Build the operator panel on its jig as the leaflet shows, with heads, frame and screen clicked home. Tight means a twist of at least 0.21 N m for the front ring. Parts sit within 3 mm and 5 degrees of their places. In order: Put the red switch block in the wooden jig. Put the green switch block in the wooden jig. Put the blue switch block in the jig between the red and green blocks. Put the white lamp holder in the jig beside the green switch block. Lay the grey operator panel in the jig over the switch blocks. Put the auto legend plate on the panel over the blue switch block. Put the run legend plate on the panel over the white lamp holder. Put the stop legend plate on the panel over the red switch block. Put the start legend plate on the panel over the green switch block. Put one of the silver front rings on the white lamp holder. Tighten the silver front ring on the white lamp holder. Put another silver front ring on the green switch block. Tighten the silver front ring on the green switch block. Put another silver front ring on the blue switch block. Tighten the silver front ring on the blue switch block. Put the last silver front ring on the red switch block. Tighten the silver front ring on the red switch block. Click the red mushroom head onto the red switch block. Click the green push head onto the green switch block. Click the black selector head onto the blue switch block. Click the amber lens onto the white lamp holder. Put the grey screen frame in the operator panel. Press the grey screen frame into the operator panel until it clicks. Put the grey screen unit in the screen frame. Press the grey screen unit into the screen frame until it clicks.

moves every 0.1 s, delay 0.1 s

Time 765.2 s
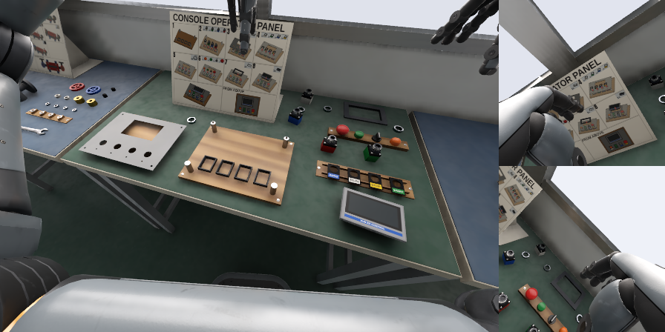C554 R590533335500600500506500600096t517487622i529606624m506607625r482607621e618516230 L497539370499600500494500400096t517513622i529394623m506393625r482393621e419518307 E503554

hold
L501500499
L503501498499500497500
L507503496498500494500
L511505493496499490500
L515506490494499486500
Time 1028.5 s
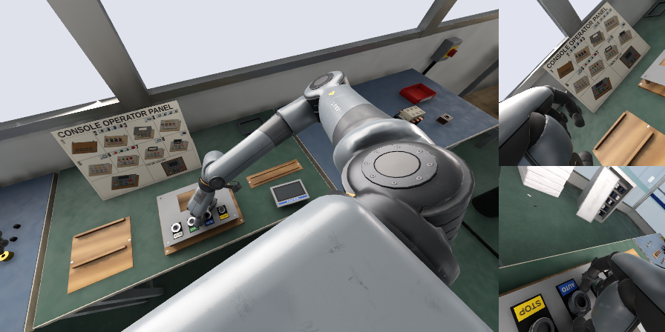C558 R459664301498600500445499417018t516523608i526571609m506544570r487541562e543567339 L366606258500600500513500401019t518479608i526430609m506456575r487460567e402512164 E467557

R500499496498442499500t501505500i500499500r500500503
R500500497499442499500e448506489
R500500497499442499500
R500499497500447499500
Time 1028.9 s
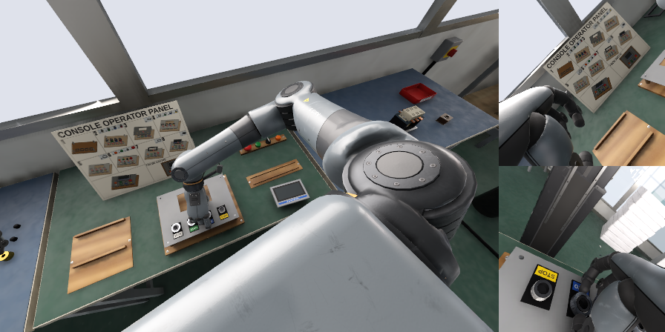C558 R459664300499600499522499403014t517526608i526570609m506544575r487541566e525571336 L366606258500600500513500401019t518479608i526430609m506456575r487460567e402512164 E467557

R500499498500485499500e485499496
R500499499500529499500t500502498i499493498m500500499r500500499
R501500502500552500500t501510495i499487494m500500497r500500497e541498513
R502499502499556500500t502516493i499482491
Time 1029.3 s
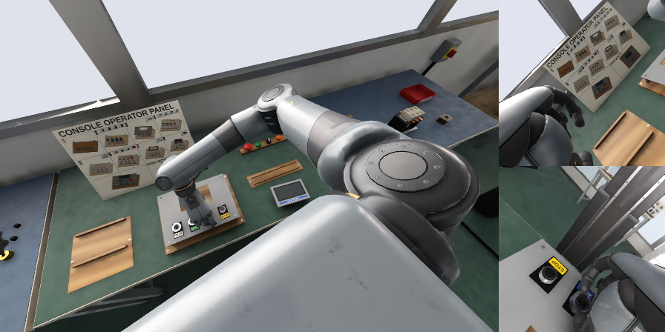C557 R459664300501600499542499409013t517527608i526569609m506544575r487541566e520571335 L366606258500600501513501401019t518479608i526430609m506456575r487460567e403512165 E467557

R501499502499557501500m500500497r500500497e549491510
R500499502500556501500t504517493i499483492m500500497r500500497
R500499501500547500500m500500497r500500497
R500499501500538501500m500500497r500500497
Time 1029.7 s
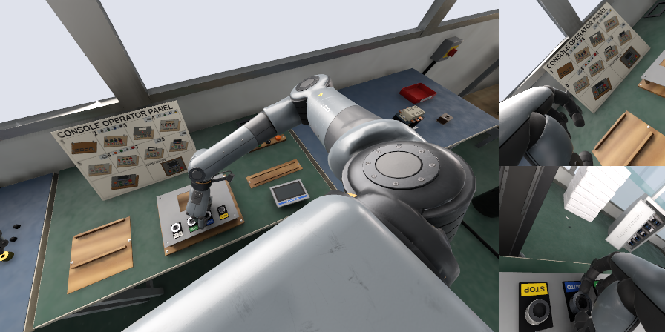C558 R459664300500600499460499408011t516529607i526568609m506544571r487541562e538568339 L366605258500600501513501401019t518479608i526430609m506456575r487460567e402512164 E467557

R500499501500533501500m500500497r500500497
R500499499499531501500e540529485
R500499498499531501500i499482491m500500497r500501498
R501499499500533501500
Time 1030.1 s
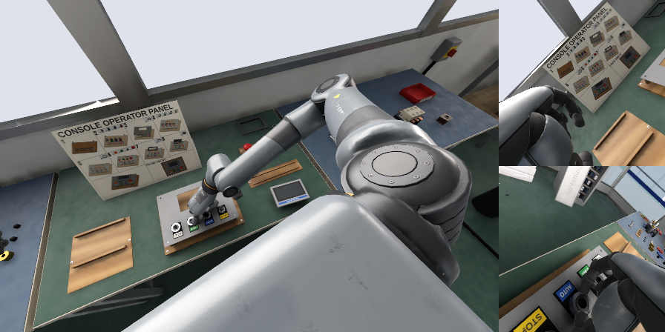C558 R459664300499600499419499441011t516528607i526567609m506544567r487541558e552571337 L366606258500600501513501401019t518479608i526430609m506456575r487460567e402512164 E467557

R501499499501535501500
R501500499501542500500t504516493i499484491m500501498r500501499
R501500499501549500500
R502500499501555501500t504515493i499485492r500501499
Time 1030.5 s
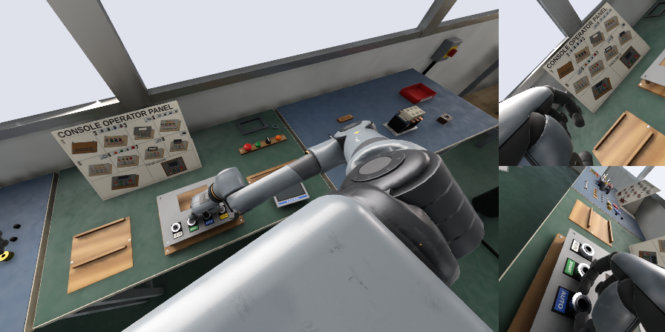C558 R459663301499600499400499491011t516528608i526567609m506544564r487542557e568591320 L366605258500600501513501401019t518479608i526430609m506456575r487460567e402512164 E467557

R502500499502557500500t504512495i499488494
R501500499502557500500t502505498i500494498e483543431
R501500499502556500500t500499500i500500501r500499500
R501500499501539499500i500501500
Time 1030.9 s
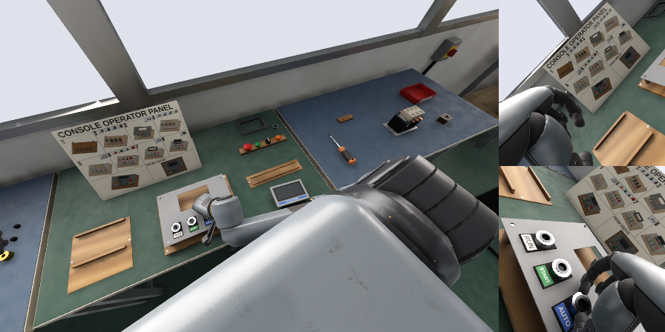C558 R459663301498600501426498568011t516528608i526567609m506545563r486543556e569612291 L366605258500600501513501401019t518479608i526430609m506456575r487460567e402512165 E467557

R501500499501516499500t500498500i500502499
R501501500t500498500i500503499
Rt500497500i500503500
hold
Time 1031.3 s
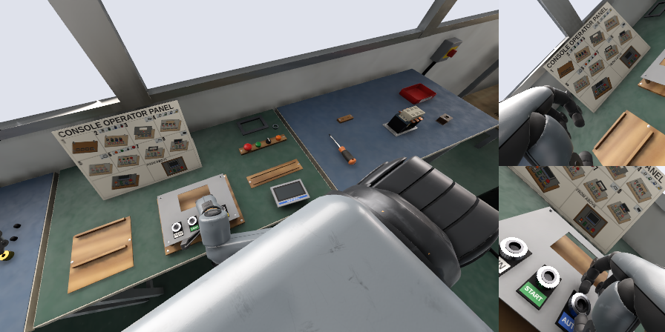C558 R460663301499600502454498589014t516526608i526569609m506545563r487542556e563618279 L366606258500600501513501401019t518479608i526430609m506456575r487460567e402512165 E467557

Rm500499503r500500503
R499500499t501499500m500500506r500499505
R499501499t501499500m500500506r500499507
Rt501499500m500500506r500499506
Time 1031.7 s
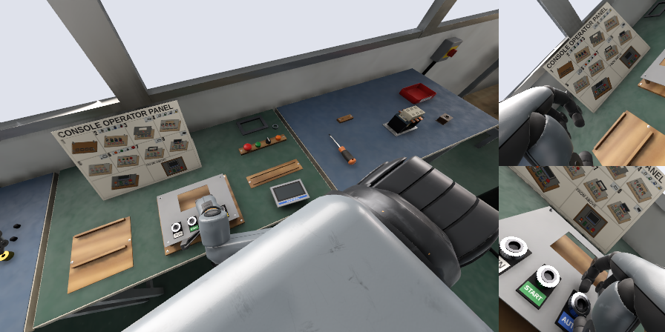C558 R460663301499600502454498589018t516523608i526571609m506544567r487541559e563618279 L366606258500600501513501401019t518479608i526430609m506456575r487460567e402512165 E467557

Rt501499500i500499500m500500505r500499505
Rm500500504r500500503
L500500500
R500500500500491500500
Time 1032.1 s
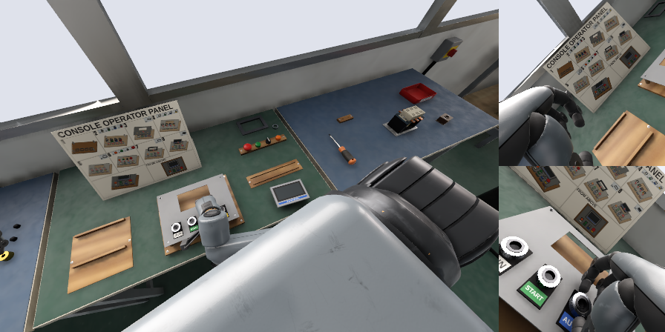C558 R460663301499600502454498589019t517522608i526570609m506544573r487540566e562618279 L366605258500600501513501401019t518479608i526430609m506456575r487460567e402512164 E467557

R499500500499469500500e520484534
R498499501499451500500
R499499503499444500500e522462565
R499499502499443500500
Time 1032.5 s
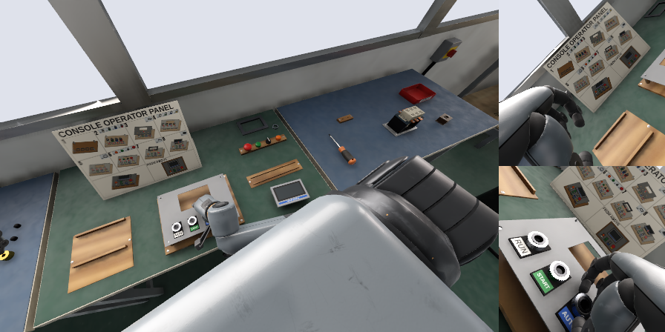C557 R459663301499600502430498571019t517522608i526570609m506544574r487540566e569612292 L366606258500600501513501401019t518479608i526430609m506456575r487460567e402512165 E467557

R498498501499444501500
R497498500498447501500
R498498500498455500500i500501500
R499501500499461499500e460445549
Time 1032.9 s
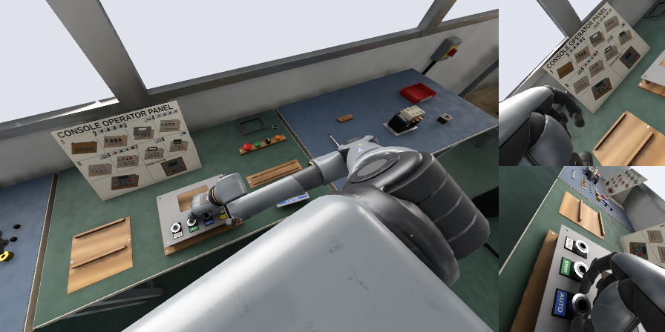C558 R458663300498600502400498494018t518522608i526569609m506544574r487540567e568591320 L366605258500600500513501401019t518479608i526430609m506456575r487460567e402512164 E467557

R499501501499463500500
R499500503499465500500t499500500e450452530
R499500502499467499500
R499500499499466499500e467490506
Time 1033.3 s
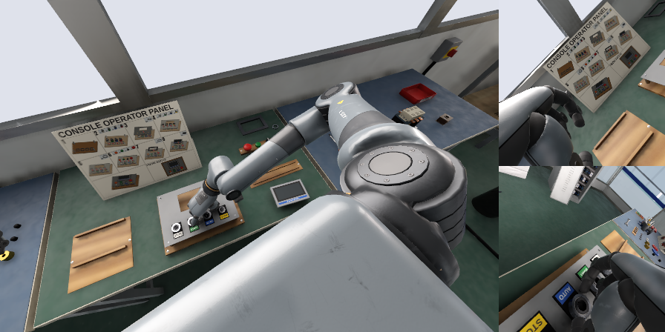C558 R458664300498600500424498435019t517522608i526571609m506544574r487540567e550570337 L366606258500600501513501401019t518479608i526430609m506456575r487460567e402512164 E467557

R499499497499459499500e474512497
R500499496499449499500t500501500i500499500
R500499497499443499500t500505500i499495500
R500500497499443499500e449507490
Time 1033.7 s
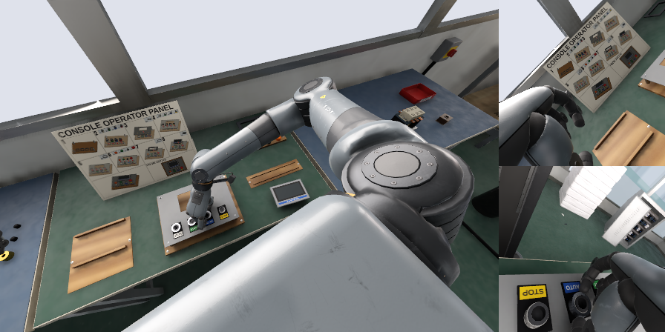C558 R458664300499600499476499403019t517522608i526570609m506544574r487540567e536570338 L366606258500600501513501401019t518479608i526430609m506456575r487460567e402512165 E467557

R500500498499443499500i499495500
R500500498500443499500t501498500i500498499
R500500499501476499500t501506498i499491496m500499499r500500498e477499493
R500500501501522499500t502513495i499485492m500500497r500500497
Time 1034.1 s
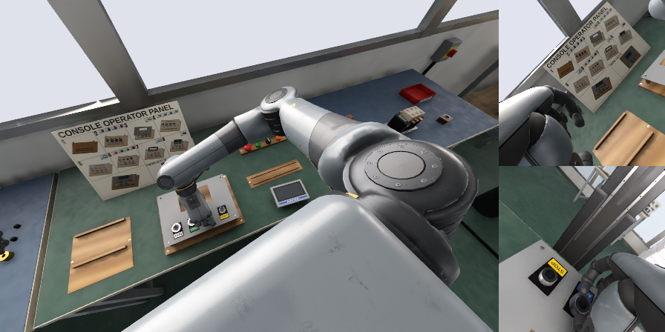C558 R459664299500600498548498413014t517526608i526567610m506544574r487540567e517573333 L366606258500600500513500401019t518479608i526430609m506456575r487460567e402512164 E467557

R500500503500549500500t502518493i499483491r500500497
R500500503500556500500m500500497r500500497e547497512
R500500503500558500500t503518493i498482491m500500497r500500497
R500500502500557500500m500500497r500500497
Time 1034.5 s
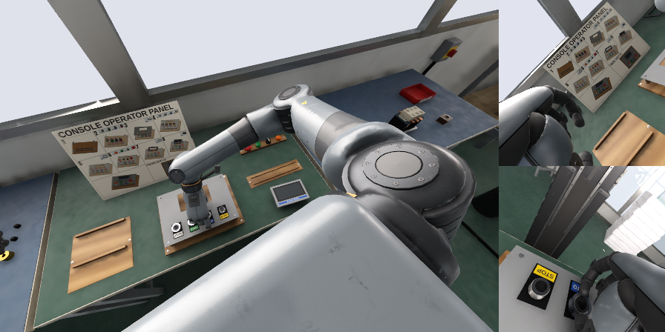C558 R459664300500600499517499401012t516527607i526566609m506544572r487541563e529572337 L366606258500600501513501401019t518479608i526430609m506456575r487460567e402513165 E467557

R500500502500551500500t504516493m500500497r500500497e539488505
R501499502500542501500t505515493i499483491m500500497
R500499501500535501500t505514494i499484492m500500497r500501497e530502497
R500499499499533501500t504513495i499485493m500500497e541528484
